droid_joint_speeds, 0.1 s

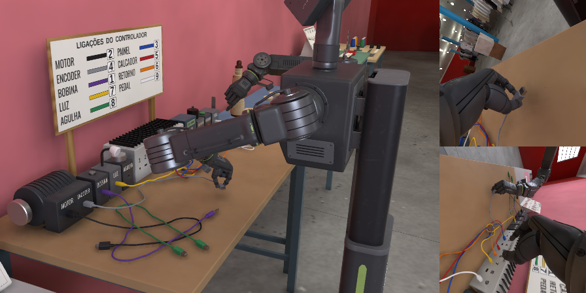R joints 118 95 -117 109 126 -57 -104, 450 -369 223, 58 5 -81, -9 100 0, 14, tips 12 21 104, 13 58 105, 6 36 62, -8 34 55, -18 33 50. L joints 70 19 -99 99 95 -44 -68, 370 -100 38, 20 -22 -96, 68 73 -2, 3, tips 15 -29 104, 16 -51 106, 6 -38 52, -9 -35 47, -18 -35 43. Torso joints 761. Base. Camera -160 1190 652, 36 -87 -33, -92 -39 2

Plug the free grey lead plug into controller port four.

[0.00, 0.00, 0.00, 0.00, 0.00, 0.00, 0.00, 0.82, 0.000, 0.000, 0.000, 0.000, 0.000, 0.000, 0.000, 0.000, 0.000, 0.000, 0.000, 0.000, 0.000, 0.000, 0.000, -0.04, 0.05, 0.15, -0.30, 0.44, -0.61, -1.04, 1.00, 0.000, 0.000, 0.000, 0.000, 0.000, 0.000, 0.000, 0.000, 0.000, 0.000, 0.000, 0.000, 0.000, 0.000, 0.000, 0.000, 0.000, 0.000, 0.00]
